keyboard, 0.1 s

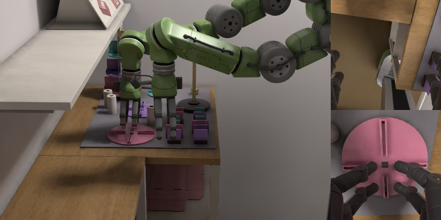R -119 668 1553, -6 100 0, -5 0 -100, 23, tips 18 -19 146, 18 19 147, -18 19 147, -18 -19 146. L -8 586 1351, 0 100 0, -6 0 100, 126, tips 18 74 147, 18 -74 147, -18 -74 147, -18 74 147. Base. Camera 721, 0 37 93, 100 1 0

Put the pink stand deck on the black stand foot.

R> d12 r2 x1
